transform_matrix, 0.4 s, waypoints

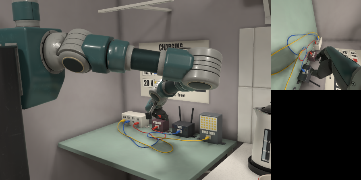R 525 -272 127, 64 -28 -72, 40 92 0, 21, tips 15 22 124, 15 71 125, 6 44 74, -10 40 66, -21 39 59. Base. Camera -595 -589 455, 92 36 -17, 35 -93 -5
matrix: -0.657 0.400 0.639 0.525 0.285 0.917 -0.281 -0.272 -0.698 -0.002 -0.716 0.127; gripper: 0.021; thumb: 0.015 0.022 0.124; index: 0.015 0.071 0.125; middle: 0.006 0.044 0.074; ring: -0.010 0.040 0.066; little: -0.021 0.039 0.059
base: 0.000 0.000 0.000

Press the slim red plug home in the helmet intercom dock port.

matrix: -0.685 0.312 0.659 0.602 0.222 0.950 -0.219 -0.217 -0.694 -0.004 -0.720 0.094; gripper: 0.010; thumb: 0.016 0.032 0.122; index: 0.016 0.062 0.123; middle: 0.006 0.044 0.073; ring: -0.010 0.040 0.065; little: -0.021 0.039 0.058
